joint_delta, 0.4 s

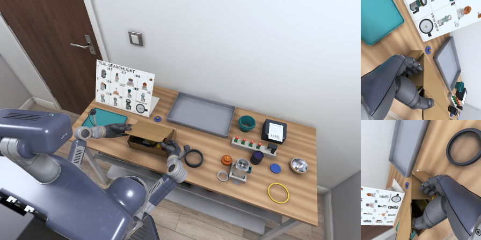R joints 84 -8 -61 118 42 -80 73, 463 -140 152, 44 90 -9, 60 -36 -72, 73, tips 14 4 124, 21 91 126, 4 92 125, -12 92 122, -27 92 108. L joints 65 -11 -59 120 32 -70 82, 464 68 152, 43 -90 -8, -59 -35 73, 74, tips 16 -2 124, 21 -89 125, 4 -92 126, -12 -92 122, -27 -90 109. Torso joints 575. Base. Camera -63 -433 1123, 56 23 -80, 39 -92 1

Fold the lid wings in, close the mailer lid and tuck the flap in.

R499488508498499498485503t504497500i500500500m500500500r500498500l499501500 L506483505497505501470498t495498500i500499500m500501500r500499500l499497499 T501 B500500500
